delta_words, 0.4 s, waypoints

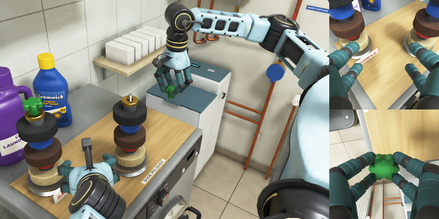R 56 459 777, 0 100 0, -76 0 65, 22, tips 19 -19 130, 19 19 130, -19 18 130, -19 -19 130. L -140 504 472, -28 50 82, 95 0 32, 70, tips 19 43 131, 19 -43 131, -19 -43 131, -19 43 131. Base. Camera 678, 4 57 82, 100 -7 0

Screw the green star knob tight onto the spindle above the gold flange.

R left 61 up 77 near 63 ccw 27 close 15t500514495i500478490m500478490r500522490 L right 0 close 1t500500500i500500501m500500500r500500500 B500500500
